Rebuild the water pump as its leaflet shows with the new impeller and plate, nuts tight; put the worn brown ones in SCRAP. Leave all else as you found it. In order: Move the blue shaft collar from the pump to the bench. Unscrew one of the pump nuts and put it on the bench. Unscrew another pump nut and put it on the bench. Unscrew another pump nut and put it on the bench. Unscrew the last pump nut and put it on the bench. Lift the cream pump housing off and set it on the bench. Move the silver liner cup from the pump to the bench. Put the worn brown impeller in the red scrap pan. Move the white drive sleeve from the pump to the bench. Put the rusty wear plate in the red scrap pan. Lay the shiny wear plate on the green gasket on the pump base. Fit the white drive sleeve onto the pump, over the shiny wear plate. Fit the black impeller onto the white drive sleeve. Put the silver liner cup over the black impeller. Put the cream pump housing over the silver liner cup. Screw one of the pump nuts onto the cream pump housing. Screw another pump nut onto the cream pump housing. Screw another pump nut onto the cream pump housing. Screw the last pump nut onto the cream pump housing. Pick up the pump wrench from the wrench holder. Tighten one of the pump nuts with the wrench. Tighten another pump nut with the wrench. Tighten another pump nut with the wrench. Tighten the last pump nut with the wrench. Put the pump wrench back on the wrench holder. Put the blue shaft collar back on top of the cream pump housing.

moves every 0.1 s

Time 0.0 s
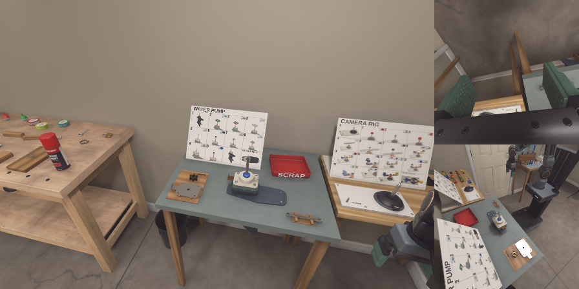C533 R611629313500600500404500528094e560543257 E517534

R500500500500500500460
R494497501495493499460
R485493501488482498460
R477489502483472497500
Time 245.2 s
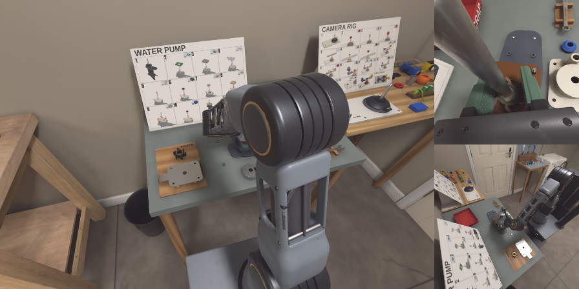C548 R537622378574550545551500414038e523541297 E486549

R500487500
R500473500
R500462500
R500458501
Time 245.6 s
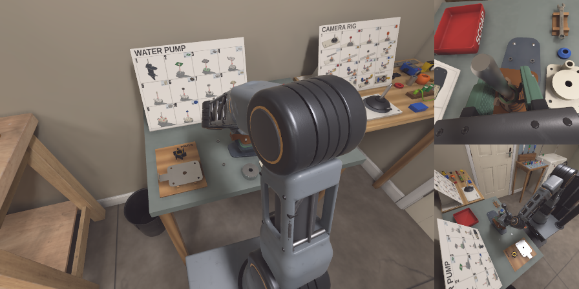C548 R537613378574550545552500414038e525539292 E486549

R500456501
R500456500
R500456500
R500458501
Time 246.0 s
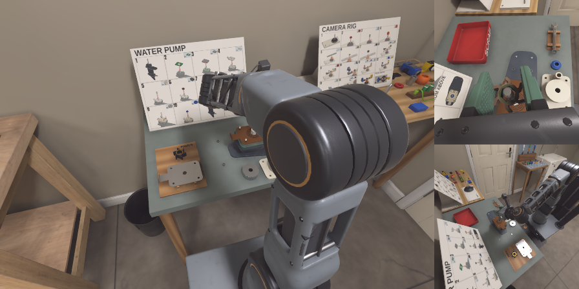C548 R537594378574550545551500414038e528537284 E486549

R501465503500499500500
R503475507499498501500
R507489516497497504500
R511503525496495506500
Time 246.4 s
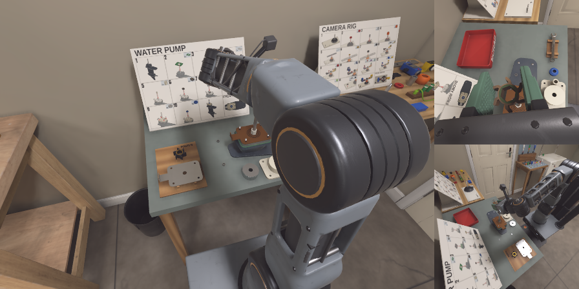C548 R538583381572553545553500416038e529537282 E486549

R514519532493492507500
R516530536491490509500
R517537540490489510500
R518539542490489511500
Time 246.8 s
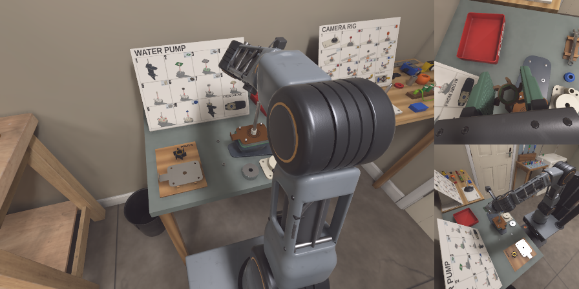C548 R544594396559567546564497423038e529539293 E486549

R518539542490488511500
R518539542490488511500
R518539542489488510500
R518539542489489510500
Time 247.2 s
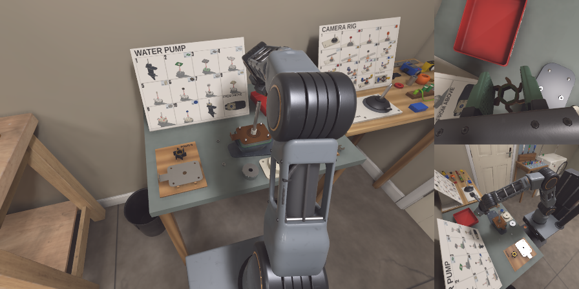C548 R552610414540582542576496435038e533548311 E486549

R518539540490489511500
R517537538491489510500
R513530530492491508500
R508521521494494506500
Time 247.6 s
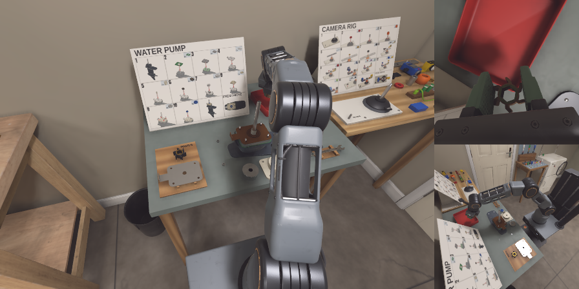C548 R558625429522591534585499448038e539564329 E486549

R504511511
R502504504500499501500
hold
hold
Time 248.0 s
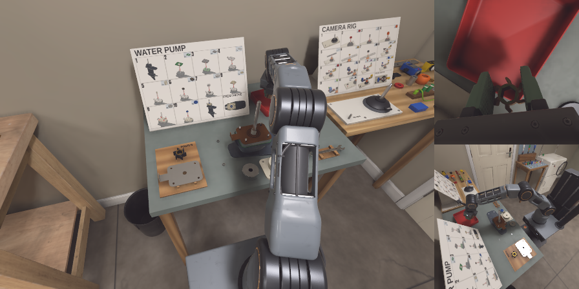C548 R560627432519593533587500450038e541568333 E486549

R503510505
R505519509
R505523509
R503520505
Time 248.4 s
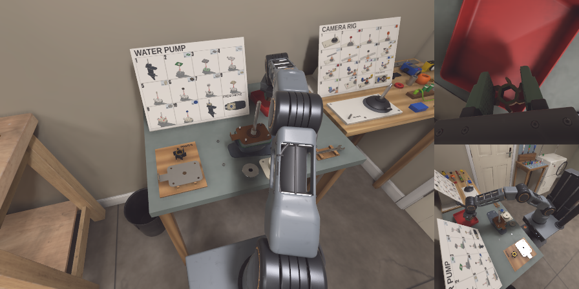C548 R561633435519593533587500450038e542573336 E486549

R501518502
R500517501
R500511500
hold
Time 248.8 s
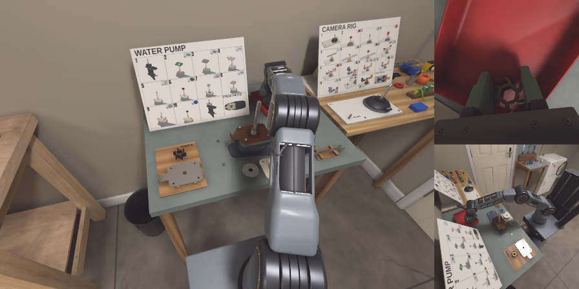C548 R561640435519593533587500450038e542575337 E486549

hold
R500500500499500500510
hold
hold
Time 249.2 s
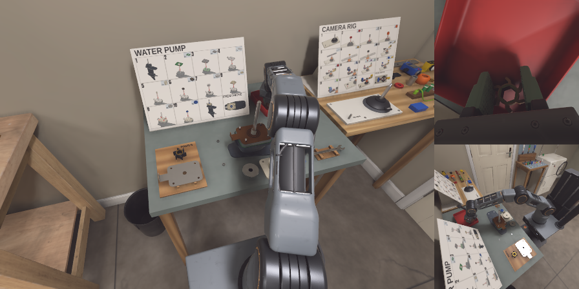C548 R561640435519593532587500450038e542576338 E486549

hold
hold
hold
hold
hold
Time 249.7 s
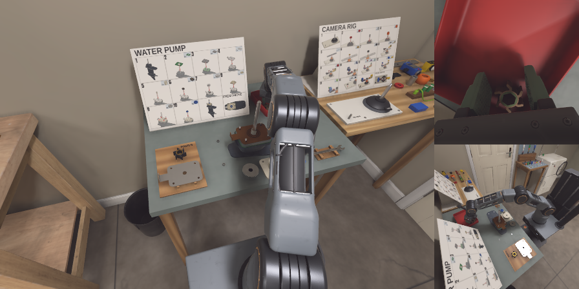C548 R561640435519593532587500450048e542576338 E486549

R499485499
R498471497501500500487
R496464495
R493467494501502499500
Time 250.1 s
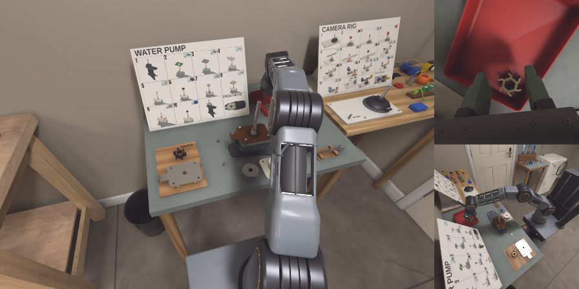C548 R560629434519592533586500450048e542571335 E486549

R487461492503506497500
R481453489506509495500
R476448486507511494500
R474448484507512494500
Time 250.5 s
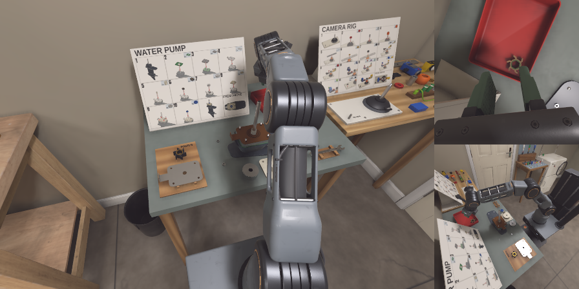C548 R552609429530588538579499438035e536561327 E486549

R472453478508513493500
R471458470508513492500
R469467462507513492500
R469475456506513492500
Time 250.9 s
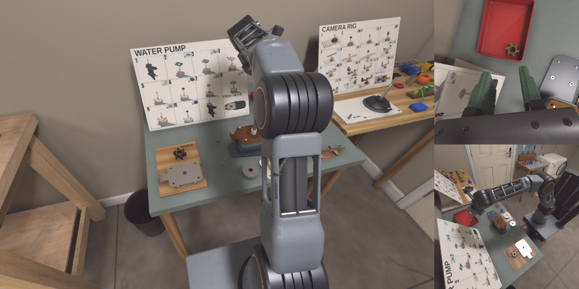C548 R540593415547579540566499425035e529550314 E486549

R469482452506512492500
R469487450505512492500
R472494449505513491500
R475502450505514490500
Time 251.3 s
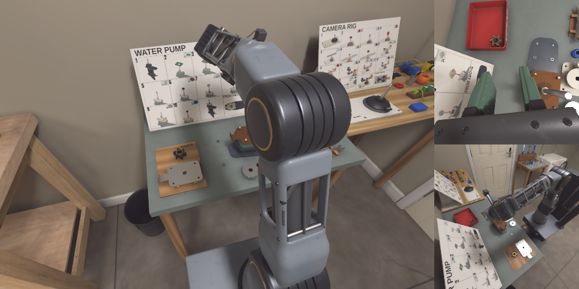C548 R528589394563568537551499414035e524542299 E486549

R482515454505514490500
R489529459504514490500
R498541467504514490500
R504548473503513491500
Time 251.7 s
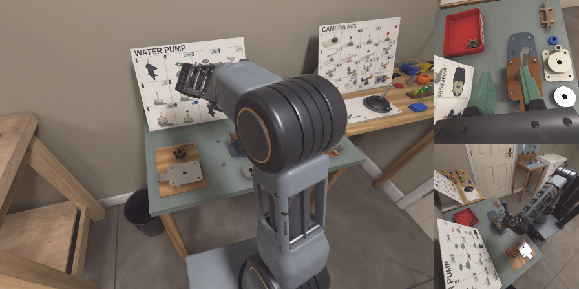C548 R524601379578555528533501406035e521541295 E486549

R506543481502510493500
R505530488501507495500
R503516494500504497500
hold
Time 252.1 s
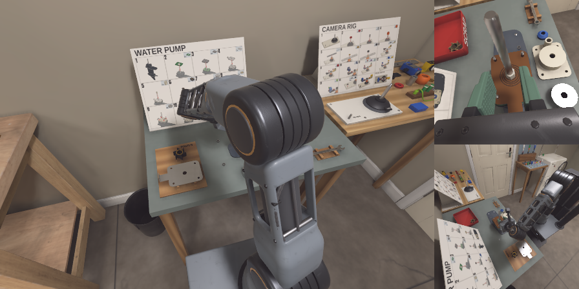C548 R526612374584550522525500403035e518543300 E486549

hold
hold
R509508502500499500500
R517516504500498500500
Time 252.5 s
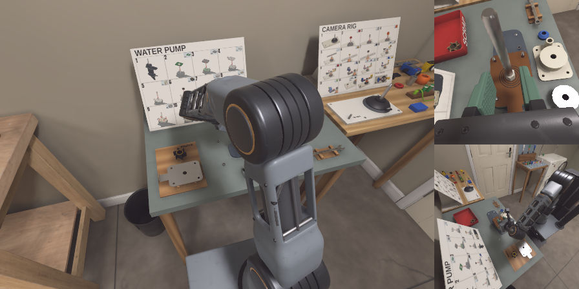C548 R528614375584550523526500403035e518543300 E486549

R520518505
R517516504500499501500
R516514504
R514512504500499500500
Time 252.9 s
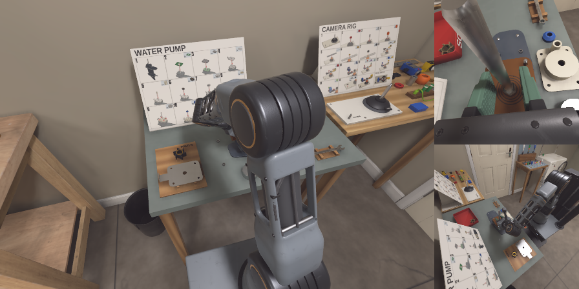C548 R535621377583550524527500404035e519544303 E486549

R508508502
R503503500500500500464
hold
hold
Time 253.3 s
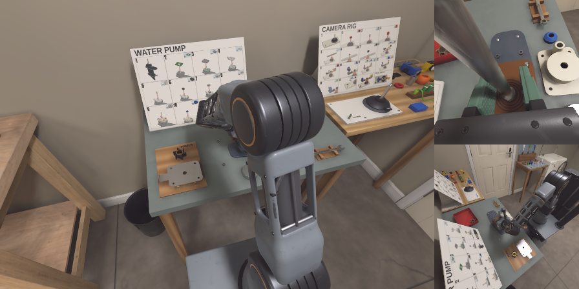C548 R537622377583550524527500404035e520545304 E486549

hold
hold
hold
hold
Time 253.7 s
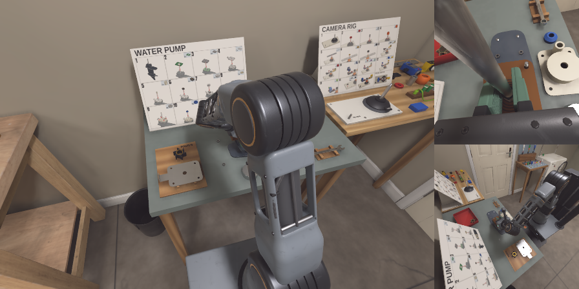C548 R537622377583550524527500404017e520545304 E486549

hold
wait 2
R500486501
R500472501
R500461501
